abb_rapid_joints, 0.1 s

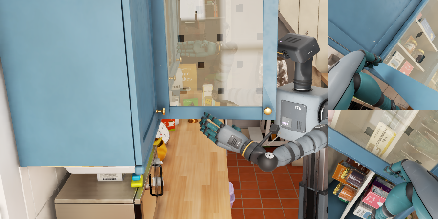R joints 20 79 67 123 65 -92 117, 301 -415 631, 95 30 12, 30 -95 0, 96, tips 15 -12 123, 21 104 125, 4 106 126, -13 107 122, -27 101 104. L joints 93 20 -106 33 -142 -73 -33, 572 22 450, -43 -90 10, -81 34 -47, 96, tips 15 12 123, 21 -106 124, 4 -106 125, -13 -107 122, -28 -104 102. Torso joints 848. Camera 1573 996 955, -59 -75 -31, -77 63 -6
T_ROB_R: MoveAbsJ [20.3,79.5,66.9,123.4,64.7,-91.8,116.7], vmax, fine, tool0;
T_ROB_R: g_MoveTo 96.0;
T_ROB_R: Set_thumb [14.7,-11.8,123.1];
T_ROB_R: Set_index [21.0,104.3,124.7];
T_ROB_R: Set_middle [3.9,106.4,125.6];
T_ROB_R: Set_ring [-12.8,107.0,121.6];
T_ROB_R: Set_little [-27.3,100.9,104.1];
T_ROB_L: MoveAbsJ [93.4,20.3,-105.9,32.8,-141.7,-73.2,-32.7], vmax, fine, tool0;
T_ROB_L: g_MoveTo 96.0;
T_ROB_L: Set_thumb [15.0,12.0,123.1];
T_ROB_L: Set_index [21.1,-105.7,124.2];
T_ROB_L: Set_middle [4.0,-106.2,125.3];
T_ROB_L: Set_ring [-12.5,-106.9,121.5];
T_ROB_L: Set_little [-28.2,-104.4,102.2];
Set_torso [847.8];

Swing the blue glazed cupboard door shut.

T_ROB_R: MoveAbsJ [21.8,75.6,69.9,122.6,65.0,-94.5,110.8], vmax, fine, tool0;
T_ROB_R: Set_thumb [14.7,-12.0,123.3];
T_ROB_R: Set_index [21.0,105.4,124.4];
T_ROB_R: Set_middle [3.9,106.6,125.5];
T_ROB_R: Set_ring [-12.7,106.2,121.7];
T_ROB_R: Set_little [-27.9,103.9,102.6];
T_ROB_L: MoveAbsJ [93.4,20.4,-105.9,32.9,-141.6,-73.2,-32.7], vmax, fine, tool0;
